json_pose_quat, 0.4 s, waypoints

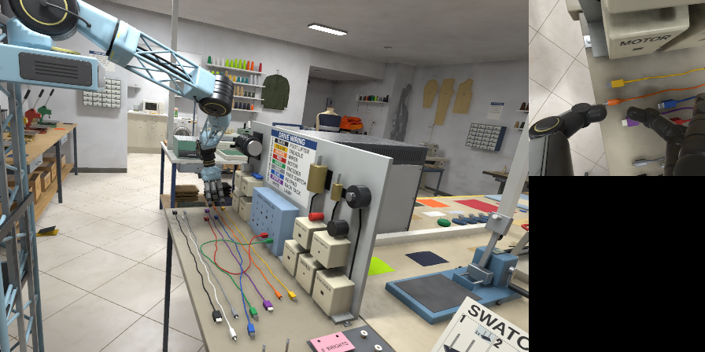R 663 434 58, 22 -11 -97, -22 -97 6, 30, tips 0 -27 158, 30 124 157, 0 26 161, -30 124 157. Base. Camera 230 -982 565, 43 87 -24, 90 -41 11
{"arm": {"position": [0.663, 0.434, 0.058], "rotation": [0.044, 0.987, -0.106, 0.115], "gripper": 0.030, "thumb": [0.000, -0.027, 0.158], "index": [0.030, 0.124, 0.157], "middle": [0.000, 0.026, 0.161], "ring": [-0.030, 0.124, 0.157]}, "base": [0.000, 0.000, 0.000]}

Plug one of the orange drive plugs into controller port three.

{"arm": {"position": [0.669, 0.434, 0.013], "rotation": [0.043, 0.987, -0.106, 0.117], "ring": [-0.030, 0.124, 0.158]}}
